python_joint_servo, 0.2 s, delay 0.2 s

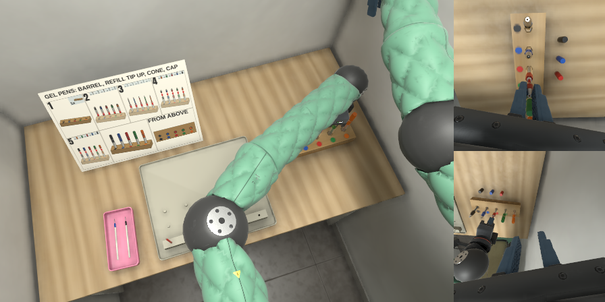R joints 108 -13 114 45 51 101 -46, 994 -385 413, -30 -8 -95, 28 -96 -1, 30. L joints 92 0 -103 69 96 -78 138, 845 -235 154, 0 0 -100, 94 -34 0, 11. Torso joints 713. Base. Camera 534 220 1068, 34 -14 -93, -38 -92 0
right.servo_j([1.891, -0.222, 1.994, 0.792, 0.891, 1.767, -0.801])
right.gripper.move(0.030)
left.servo_j([1.598, -0.001, -1.796, 1.197, 1.669, -1.368, 2.410])
left.gripper.move(0.011)
torso.move(0.713)
base.move(0.000, 0.000, 0.000)

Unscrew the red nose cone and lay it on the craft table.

right.servo_j([1.895, -0.221, 1.993, 0.788, 0.890, 1.772, -0.801])
left.servo_j([1.639, 0.038, -1.789, 1.322, 1.676, -1.375, 2.429])
left.gripper.move(0.000)
torso.move(0.709)
